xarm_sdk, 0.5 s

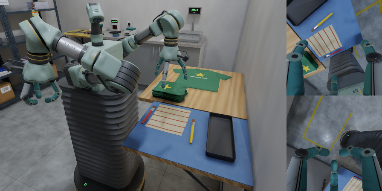R 91 -465 301, -21 -8 -97, 1 100 -8, 28, tips 0 -22 133, 19 11 132, -19 11 132. L 446 -78 291, 0 0 -100, 0 -100 0, 142, tips 0 82 147, 71 -41 147, -71 -41 147. Base. Camera 637 -854 628, -33 81 -48, 93 38 0
right.set_servo_cartesian([90.6, -465.1, 300.9, -175.2, -12.0, 178.5])
right.set_gripper_position(166)
right.move_thumb(0.0, -21.8, 132.8)
right.move_index(19.1, 10.7, 132.3)
right.move_middle(-19.1, 10.7, 132.3)
left.set_servo_cartesian([445.9, -78.1, 291.1, -179.9, 0.1, 0.0])
left.set_gripper_position(850)
left.move_thumb(0.0, 82.0, 146.6)
left.move_index(71.1, -41.0, 146.5)
left.move_middle(-71.1, -41.0, 146.5)
base.move(0.0, 0.0, 0.0)

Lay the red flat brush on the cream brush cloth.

right.set_servo_cartesian([84.4, -410.5, 367.7, -168.6, -25.5, 173.6])
right.set_gripper_position(169)
right.move_thumb(0.0, -21.6, 132.8)
right.move_index(19.4, 11.0, 132.3)
right.move_middle(-19.4, 11.0, 132.3)
left.set_servo_cartesian([445.8, -78.3, 291.1, -179.9, 0.1, 0.0])
base.move(0.0, -0.1, 0.0)
